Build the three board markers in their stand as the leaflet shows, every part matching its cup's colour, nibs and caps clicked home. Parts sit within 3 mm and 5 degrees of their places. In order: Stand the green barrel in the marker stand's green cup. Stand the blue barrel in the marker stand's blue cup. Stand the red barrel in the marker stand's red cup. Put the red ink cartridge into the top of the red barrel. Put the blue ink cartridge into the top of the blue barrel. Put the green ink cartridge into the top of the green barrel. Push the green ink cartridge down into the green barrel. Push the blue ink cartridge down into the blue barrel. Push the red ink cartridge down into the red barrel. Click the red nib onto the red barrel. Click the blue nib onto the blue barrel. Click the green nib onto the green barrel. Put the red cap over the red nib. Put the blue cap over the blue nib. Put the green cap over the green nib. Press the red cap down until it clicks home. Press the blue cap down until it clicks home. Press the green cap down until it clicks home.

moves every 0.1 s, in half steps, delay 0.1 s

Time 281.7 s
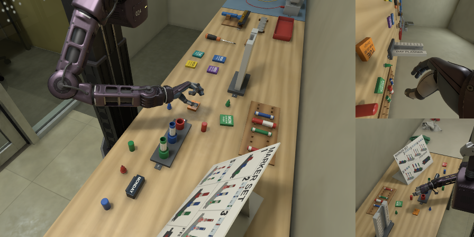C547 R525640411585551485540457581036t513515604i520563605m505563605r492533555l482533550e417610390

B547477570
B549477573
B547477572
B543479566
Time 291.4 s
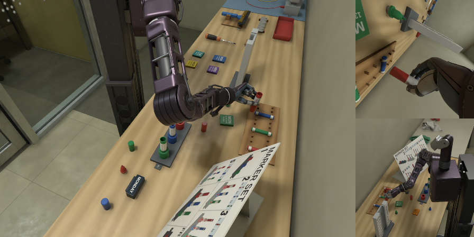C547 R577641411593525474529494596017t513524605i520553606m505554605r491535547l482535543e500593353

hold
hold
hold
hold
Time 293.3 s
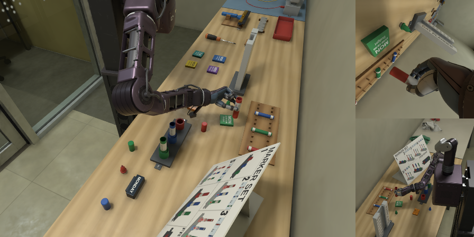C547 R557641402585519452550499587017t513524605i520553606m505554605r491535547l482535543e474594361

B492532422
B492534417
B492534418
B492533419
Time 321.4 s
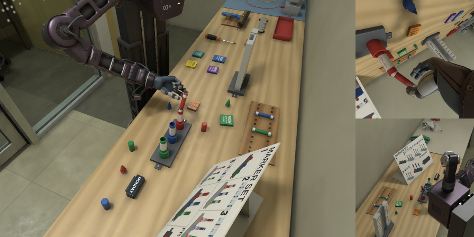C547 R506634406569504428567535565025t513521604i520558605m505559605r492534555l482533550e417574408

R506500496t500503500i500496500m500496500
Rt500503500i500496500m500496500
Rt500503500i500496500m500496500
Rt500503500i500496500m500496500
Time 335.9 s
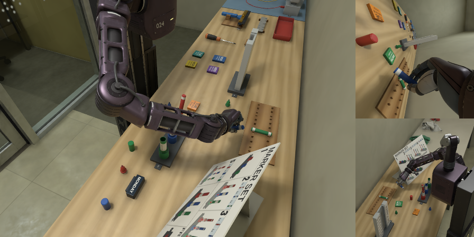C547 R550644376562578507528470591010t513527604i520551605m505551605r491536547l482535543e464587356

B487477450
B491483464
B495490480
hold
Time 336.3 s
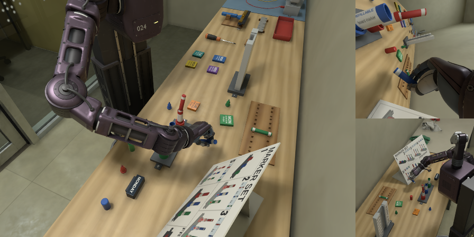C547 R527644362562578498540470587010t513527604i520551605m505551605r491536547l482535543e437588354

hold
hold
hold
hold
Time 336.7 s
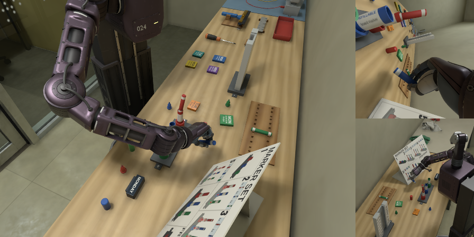C547 R528644362562579498540471587010t513527604i520551605m505551605r491536547l482535543e435588354

hold
hold
hold
R496496506498498494500
R490490508493496488500
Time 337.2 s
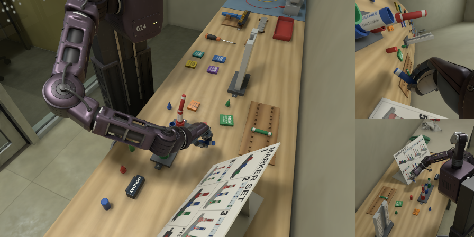C547 R527644362562579498540471587010t513527604i520551605m505551605r491536547l482535543e435588354

R481482515489492476500
R475476521485488469500
R469472525482486459500
R467470527480484455500
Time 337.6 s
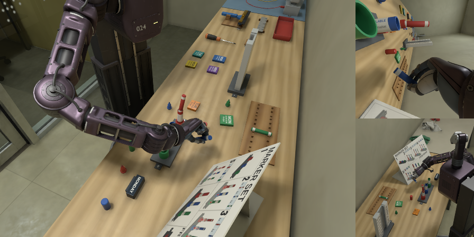C547 R524640365574567496530472591010t513527604i520551605m505551605r491536547l482535543e428589355

R463468530480484453500
R459468530478482455500
R449466534476482455500
R440462541476482457500
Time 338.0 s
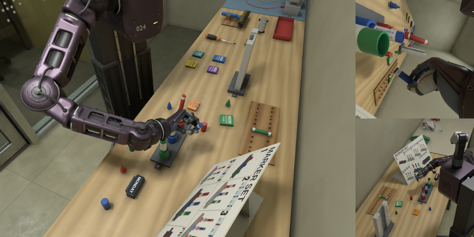C547 R517633370591542498512479597010t513527604i520551605m505551605r491536547l482535543e417594360

R428462547476482459500
R424466547476482461500
R434482541479484467500
R449500532483488473500
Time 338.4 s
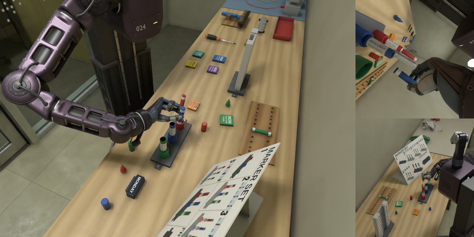C547 R503626378599517504497494600010t513527604i520551605m505551605r491536547l482535543e404592365

R469518521489492482500
R486524511
R496518504
R500510502500500500500
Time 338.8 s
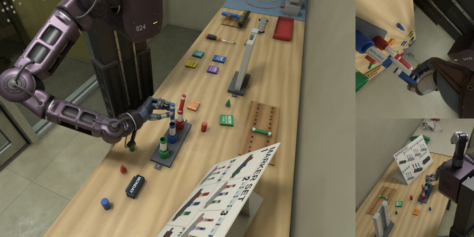C547 R497628382599507508492501600010t513527604i520551605m505551605r491536547l482535543e399593368

hold
R502500502
Rt502513496
hold
hold
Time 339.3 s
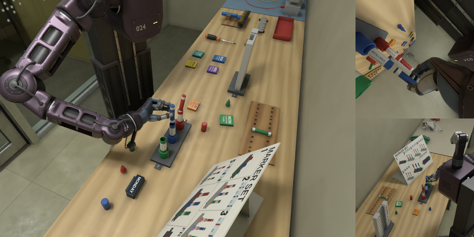C547 R497629382599506508492501600010t513527604i520551605m505551605r491536547l482535543e399593368

R504500500
hold
hold
hold
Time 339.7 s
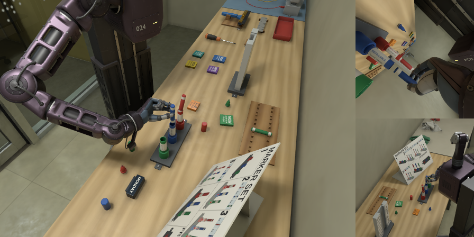C547 R498629382599506508492501600010t513527605i520551605m505550605r491536547l482535543e399593368

R502502504498500500500
R502506504
R500514506496500500500
R500518504
R500518504
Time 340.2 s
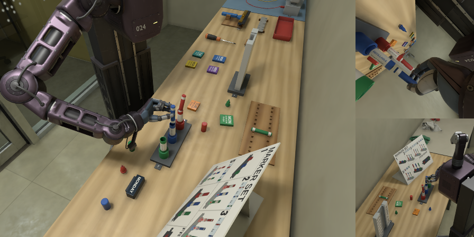C547 R498630382599507508492502600010t513527605i520551605m505550605r491536547l482535543e400594368

R502516502
R502516502
R502516500
R500514500500500500500
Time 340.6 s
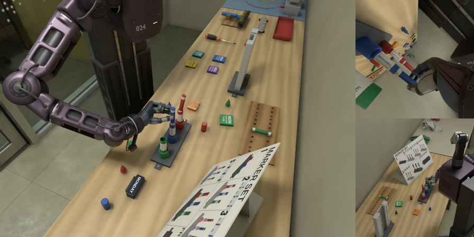C547 R498633383599506508491503600010t513527604i520550605m505550605r491536547l482535543e400596369

R502512500
hold
R502508500t506513496
hold
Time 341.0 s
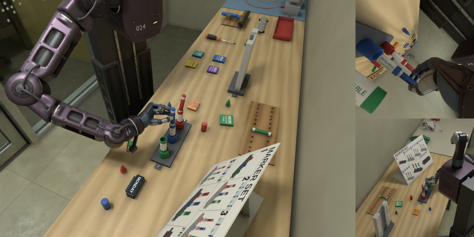C547 R498635383599506509491503600010t510528604i520550605m505551605r491536547l482535543e401597369

hold
hold
Rt507527488i498487495m499487494r500500501
Rt510542473i496478489m498479488l500500501
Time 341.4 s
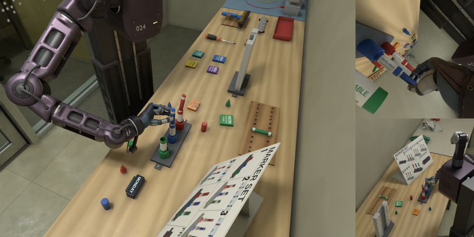C547 R498635383599506508491503600010t512528604i520550605m505550605r491536547l482535543e401597370

Rt512549458i495471483m498473481
R500506500t512549458m498474482r500500499l501500500
R500510500r500501499l500500499
R500512502
R502514502m498473481
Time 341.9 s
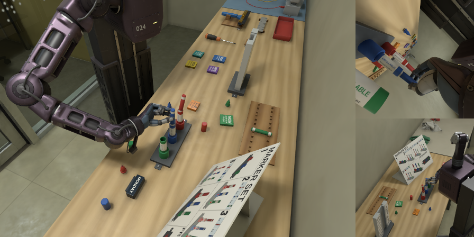C547 R498635383599506509491503600008t511529604i519550605m505550605r491536548l482535543e401597370

R502514502
R502514500
R500512500
hold
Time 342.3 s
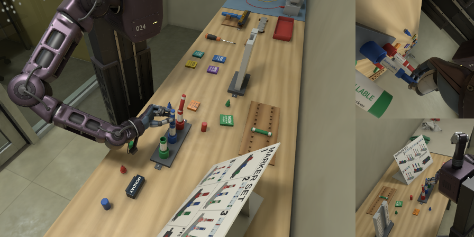C547 R498637383599506509491503600008t511529604i519550605m505550605r491536547l481535543e402598370

hold
hold
R502510502
R502514502
R502520502
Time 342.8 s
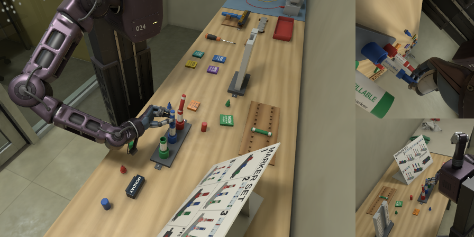C547 R498637383599506509491503600008t511529604i519550605m505550605r491536547l481535543e402598370

R500522500
R500522500
R500520500
hold
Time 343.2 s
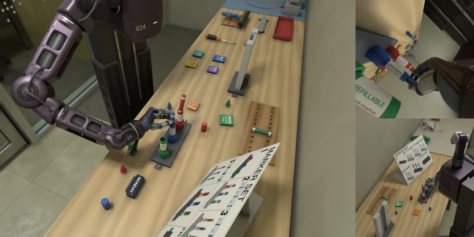C547 R498640383599506508491503600008t511529604i519550605m505550605r491536547l481535543e403600371

hold
hold
R502504502
R502502502t511541473i497477489m499478487
R502500500t504516494i499492497m500492496
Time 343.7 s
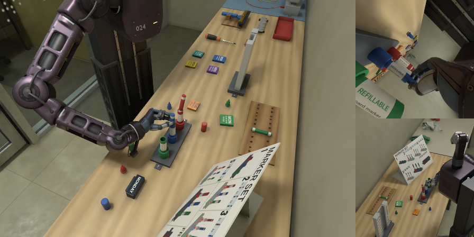C547 R498641383599506508491502600008t511529604i519550605m505550605r491536547l481535543e403601371

R500498500t499499500i500501500m500501500
R498496500t499497500i500503500m500503500
R494494502t499500500i500500499m500501500
R482488501t500499500i500501500m500502500
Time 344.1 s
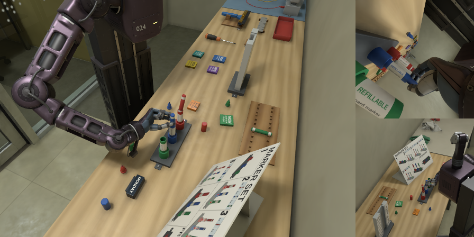C547 R497641382599506508491502600014t511526604i519553605m505552605r491536547l481535543e403600371

R470480499t500492499i500507500m500507500r500499501l500500501
R462458498t501488499i500512500m500510500r500500503l500500502
R464436498t501491500i500508500m500507500r500499504l500499503
R476414499t501496501i501503500l501498505
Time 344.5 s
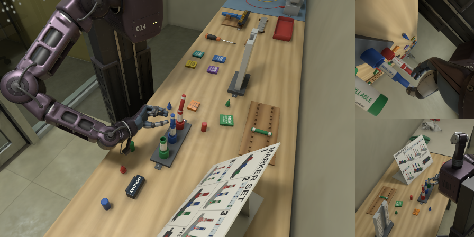C547 R491635382599506508492503600030t512518604i519561605m505560605r492536549l481535544e398595370

R488404501t500500501r500497504l501499503
R498416502r500499504
R500440502t500501500r500499503l500500501
R502470502l500499502
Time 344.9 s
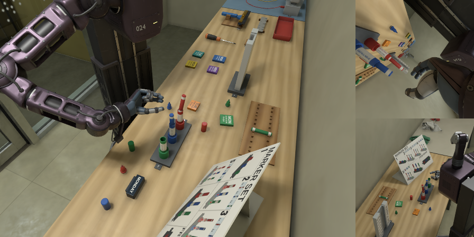C547 R489619382599507508492503600032t512516605i520562605m505561605r492534554l482533548e391583368

Rr500500501
hold
hold
hold
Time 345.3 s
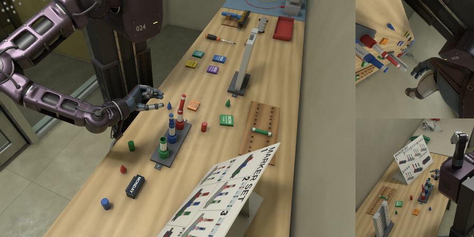C547 R489616382599506508491503600032t512517604i520561605m505561605r492534555l482532550e391580368

B501501504
B504504514
B509508530
B513512546
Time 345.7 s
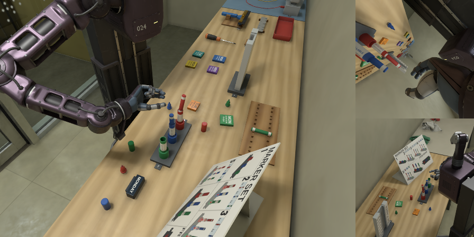C547 R492616383599506511489503599032t512517604i520561605m505561605r492534555l482532550e393581367

R508500500 B516516559
B518519568
B520520571
B520520573
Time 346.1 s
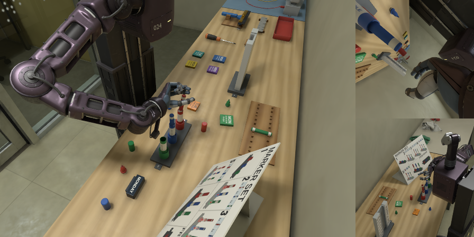C547 R516616390596506528472502596032t512517604i520561605m505561605r492534555l482532550e418580358

B519519569
B517517562
B514514552
B510510539
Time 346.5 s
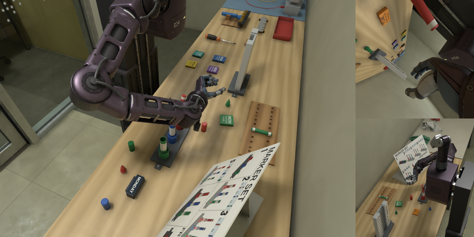C547 R541616403589506546454502589032t512517604i520561605m505561605r492534555l482532550e452580352

B506506523
hold
hold
hold
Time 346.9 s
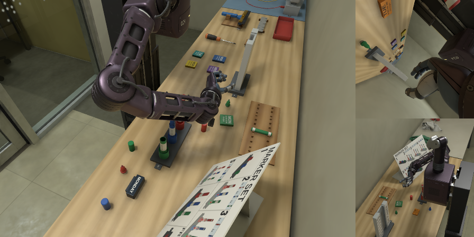C547 R547616408586506551449502586032t512517604i520561605m505561605r492534555l482532550e465580352

hold
hold
hold
hold
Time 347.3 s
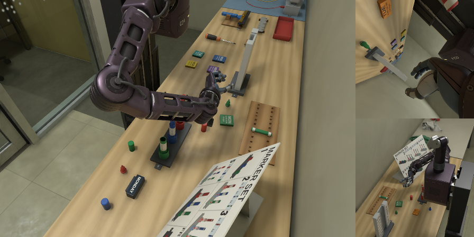C547 R547616408586506551449502586032t512517604i520561605m505561605r492534555l482532550e464580352

hold
R512508505502502508500
R528520511507504518500
R555540518511508534500
R573556525516510545500
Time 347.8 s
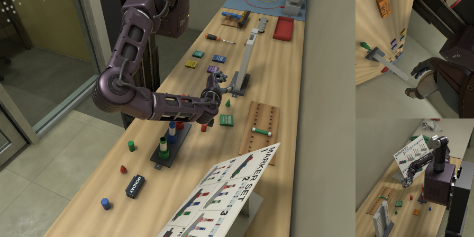C547 R549618408586509550450498586032t512517604i520561605m505561605r492534555l482532550e466583353

R587566528518512553500
R593568530519512557500
R591566524515514561500
R585560516511514564500
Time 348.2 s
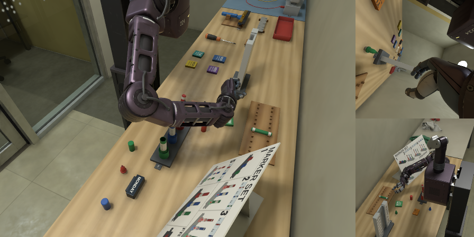C547 R564630413583532547461473588032t512517604i520561605m505561605r492534555l482532550e480595357

R576552503505514564500
R572546493499512564500
R565540485495512564500
R559536479491512564500
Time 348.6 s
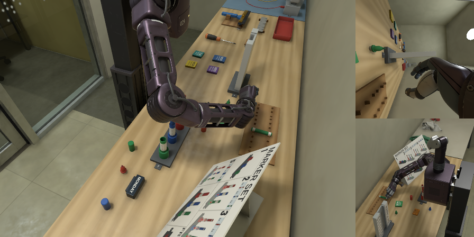C547 R579642414567561542483457589032t512517604i520561605m505561605r492534555l482532550e498597360

R549530472487516563500
R538524462481518561500
R528516451475520559500
R520510443471520559500
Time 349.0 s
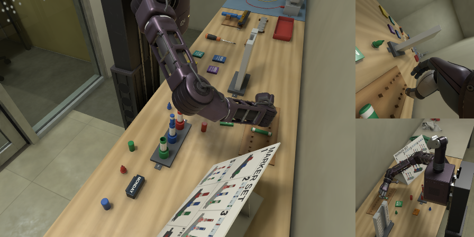C547 R588649408539586531509462592032t512517604i520561605m505561605r492534555l482532550e514590362

R515508441468522555500
R512506445470520551500
R510504458476516541500
R507502472483512529500
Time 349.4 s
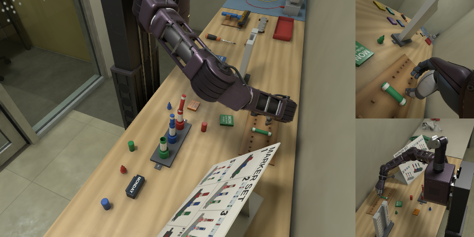C547 R591652396507599510531488594032t512517604i520561605m505561605r492534555l482532550e525580364

R503500488491506514500
hold
R498498502
hold
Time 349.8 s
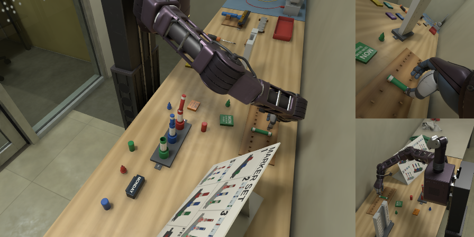C547 R591652392495600503537500593032t512517604i520561605m505561605r492534555l482532550e530577367

hold
hold
hold
R496500504
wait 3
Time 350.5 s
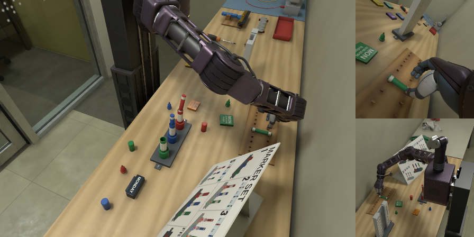C547 R591652392495600503537499593032t512517604i520561605m505561605r492534555l482532550e530577366

R498508504t500501500i500499500m500499500
R498522504t501505499i499498500m500498499
R498540506t500503500i500497500m500497500
R498552506t500504500i500499500m500498500
R498550506t500500501i500499500
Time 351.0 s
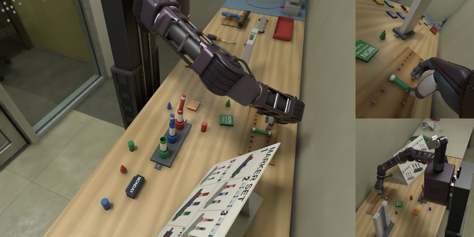C547 R591656392495600503537499593027t513520604i520560605m505560605r492534555l482532550e530580368

R498542504t500503500i500498500m500499500
R498530502t500504500i500496500m500496500
R498518502t500505500i500496500
Rt500504500i500496500m500496500
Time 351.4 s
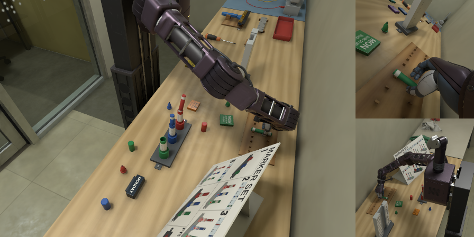C547 R591665393495600503537499593022t513522605i520557605m505558605r492534555l482532550e532586372

Rt500504500i500496500m500496500
Rt500504500i500496500m500496500
Rt500505500i500496500m500496500
Rt500501500i499500500m500499500
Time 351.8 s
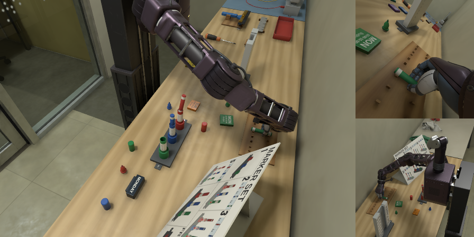C547 R591666393495600503537499593014t513526605i520553605m505553605r492534555l482532550e532587373

Rt500506498i499498499m500498499
Rt501511496i499496498m500497498r500500498l501501498
R500496502t501513495i500495498m500495497
R500488504t501511496m500495498r500500497
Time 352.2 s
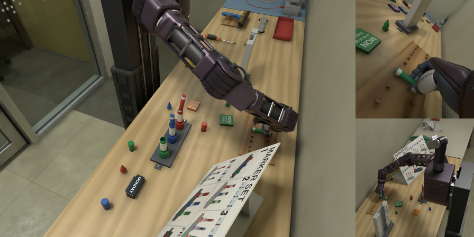C547 R591666393495600503537500593012t513528605i519552605m505552605r492534555l482533549e532587373

R500472502498500498500t501511496i499494498m500494498l501500498
R500458498496500494500i499494499r500500498
R504442490493502484500t501511497r500500498l500500498
R509428482489504472500
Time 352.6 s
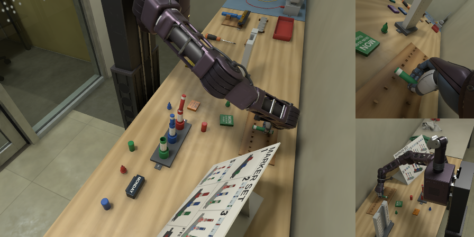C547 R591662393496600501537500593011t513528604i520552605m506552605r492534552l483533547e531583370

R515420471482504461500m499495498r500500498l500500498
R519418467480506451500e450434448
R520420465478506447500t501512496r500500498l500501498e450440456
R519428469480506451500
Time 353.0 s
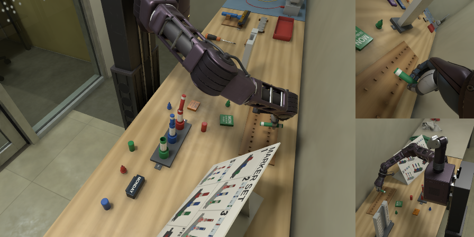C547 R595647387520598491540500592011t513528604i520551605m505552605r492534550l482533545e523572360

R515444477484504463500
R509464486489502474500r500501499l500501499
R506482492493502486500
R502492498498500494500
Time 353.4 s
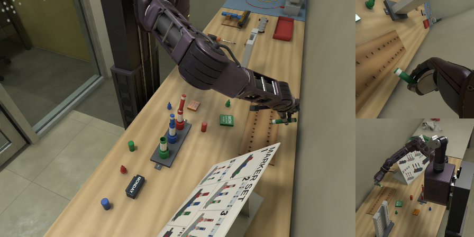C547 R598636381544587480542500591011t513528604i520552605m505552605r492534548l482534543e516564355

hold
Rr500501499
hold
B497500496
